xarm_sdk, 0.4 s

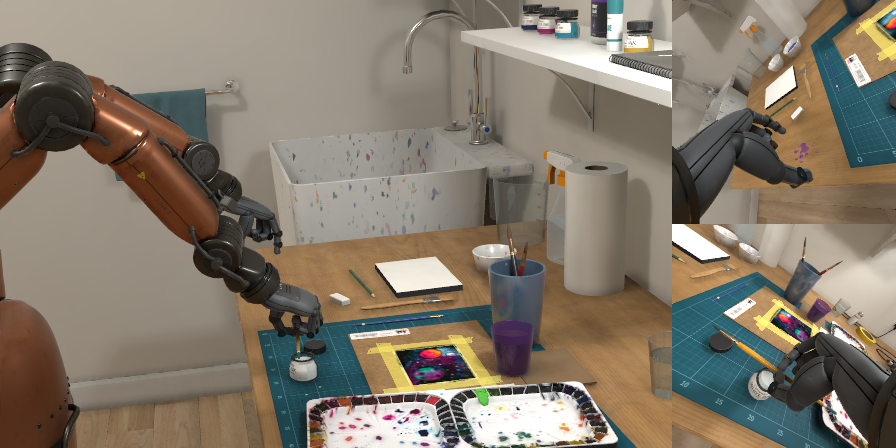R 570 -104 72, 3 29 -96, 99 -12 0, 0, tips 15 29 90, 16 42 91, 5 36 57, -8 35 50. L 532 137 137, 0 0 -100, -88 -48 0, 40, tips 13 -3 105, 13 -76 105, 6 -37 62, -8 -34 55. Camera 435 -1484 656, 14 95 -28, 99 -16 -6
right.set_servo_cartesian([569.9, -104.1, 72.3, -179.9, -17.1, 83.3])
right.set_gripper_position(0)
right.move_thumb(14.8, 28.8, 90.1)
right.move_index(16.2, 42.3, 91.4)
right.move_middle(5.4, 36.4, 56.5)
right.move_ring(-8.4, 35.0, 50.1)
left.set_servo_cartesian([532.4, 137.1, 137.1, -179.9, 0.2, -61.6])
left.set_gripper_position(426)
left.move_thumb(12.5, -3.2, 104.7)
left.move_index(12.7, -75.8, 105.4)
left.move_middle(5.6, -36.5, 61.9)
left.move_ring(-8.2, -33.6, 55.0)

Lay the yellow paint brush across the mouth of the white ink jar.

right.set_servo_cartesian([572.4, -107.8, 50.4, -180.1, -19.9, 83.2])
right.move_thumb(14.9, 31.7, 88.9)
right.move_index(17.1, 38.5, 89.1)
right.move_middle(5.4, 36.5, 56.7)
right.move_ring(-8.3, 35.0, 50.1)
left.set_servo_cartesian([532.8, 136.6, 136.9, -179.9, 0.3, -61.5])
left.set_gripper_position(429)
left.move_thumb(12.5, -3.3, 104.8)
left.move_index(12.2, -76.2, 105.4)
left.move_middle(5.7, -36.8, 61.2)
left.move_ring(-8.1, -33.6, 55.1)
